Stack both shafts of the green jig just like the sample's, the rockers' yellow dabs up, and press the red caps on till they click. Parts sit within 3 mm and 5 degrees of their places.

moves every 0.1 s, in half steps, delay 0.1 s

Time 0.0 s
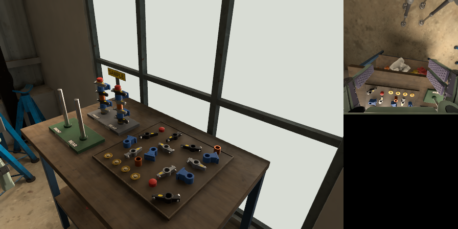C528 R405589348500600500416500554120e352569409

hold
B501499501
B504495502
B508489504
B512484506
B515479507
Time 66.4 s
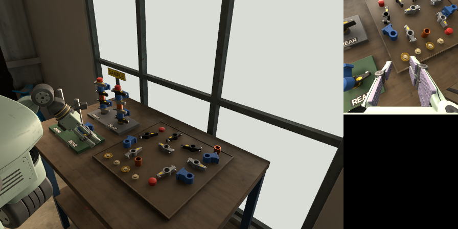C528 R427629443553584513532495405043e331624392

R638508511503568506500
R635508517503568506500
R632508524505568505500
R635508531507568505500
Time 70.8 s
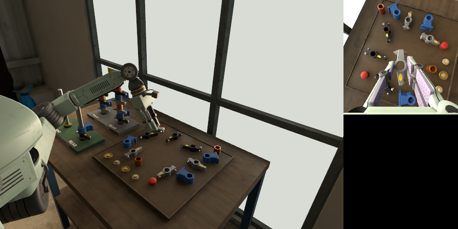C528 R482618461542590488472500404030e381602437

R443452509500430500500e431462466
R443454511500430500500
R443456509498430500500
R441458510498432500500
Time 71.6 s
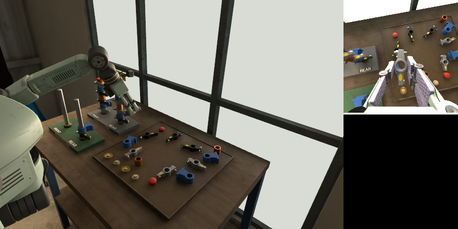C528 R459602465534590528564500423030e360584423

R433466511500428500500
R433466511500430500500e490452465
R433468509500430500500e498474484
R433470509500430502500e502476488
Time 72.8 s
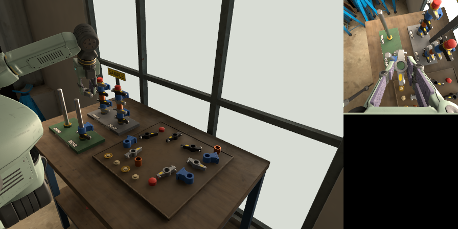C528 R411586471471590533575500566030e356563407

R438506504500476500500e479518493
R464504501500490500500e483512494
R488502500
hold
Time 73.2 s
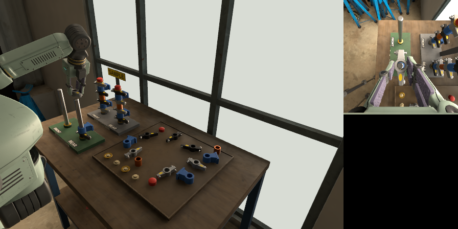C528 R402587472468590529567500574030e353566406

R500500500
hold
hold
R502506498500498500500
R502514498500496502500
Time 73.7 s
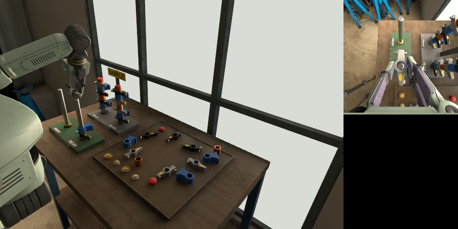C528 R402588472468590529567500575030e352566406

R502520498500496502500
R502522500500498500500
R500526500
R498532500
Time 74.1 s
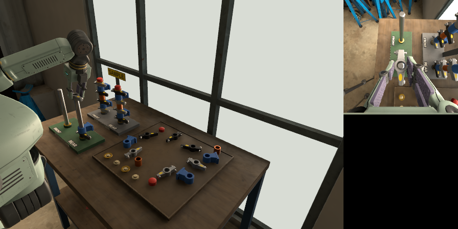C528 R402593471466590528565500576030e352567407

R500544500
R500554500
R500564500
R500568500e487508490
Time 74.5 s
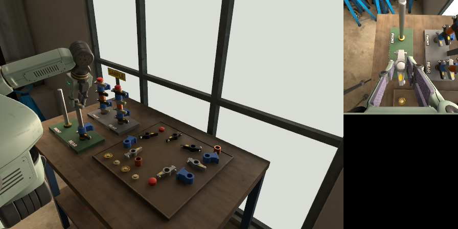C528 R402604471466590529565500576030e349572407

R498572500e488504487
R498570500
R498566500
R500556500
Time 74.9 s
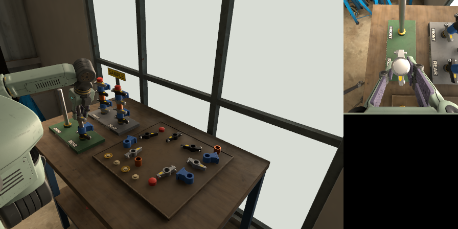C528 R402619471466590528565500576030e347575406

R500542500
R500524500
R498512500
R498504500500500500514
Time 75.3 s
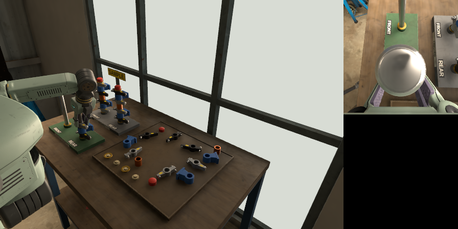C528 R402626471467590528565500576030e346578407

hold
hold
hold
hold
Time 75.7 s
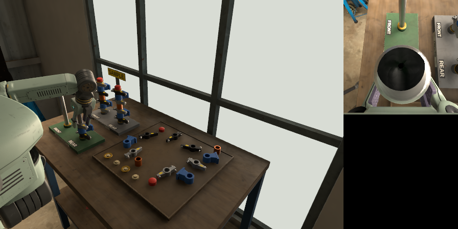C528 R402626471466590528565500576044e346578407

hold
R504492499
R510484497
R527472489
R550464478500502500500
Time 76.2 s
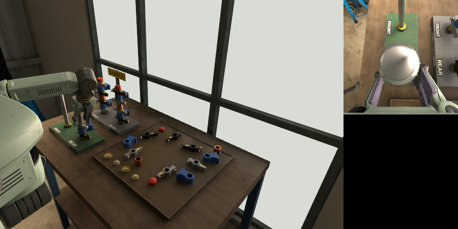C528 R403624471466590528565500576044e346577407

R580468462500512500500
R602478447500524500497
R617494437500546500500
R622510432500564500500e535506536
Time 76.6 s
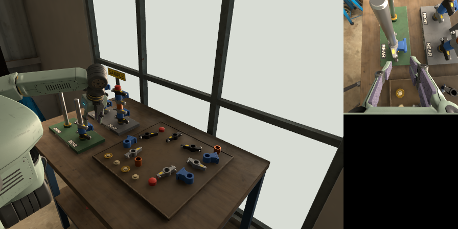C528 R425618460472590535578500562041e355571413

R620526430500570500500e533518540
R620538428498574498500e538524544
R618546427498574498500e542528545
R618548427498572498500e552528548
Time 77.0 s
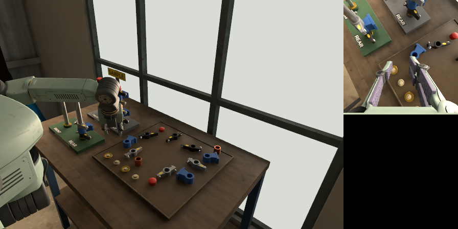C528 R450625444493590544599500514041e364575422

R605542436498560500500e558522545
R592534446498546498500
R564524464500526498500
R534514482500510498500
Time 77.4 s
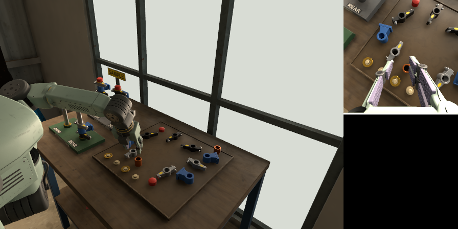C528 R469632433508590544598501481041e377578430

R515506492
hold
hold
hold
hold
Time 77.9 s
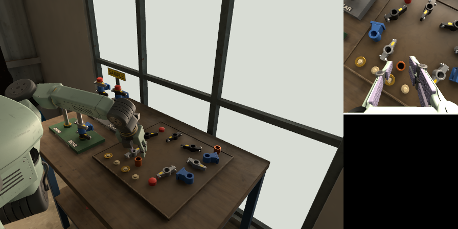C528 R471633432509590543598500480041e378578430

R500522500
R500542502
R500550502
R500544500
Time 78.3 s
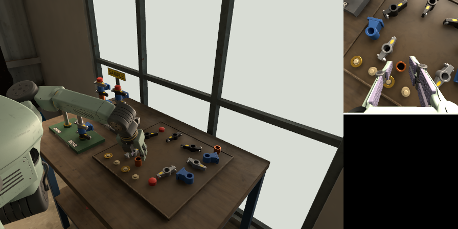C528 R471640432509590543598500480041e379580431

R500534498
R500524500
R500512500
hold
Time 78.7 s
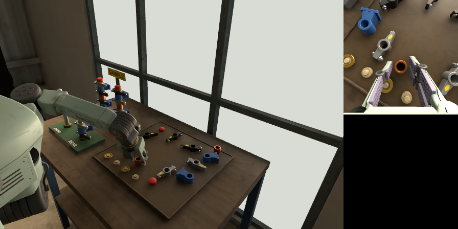C528 R471645432509590543598500480041e379583432

hold
R500500500500500500476
hold
hold
hold
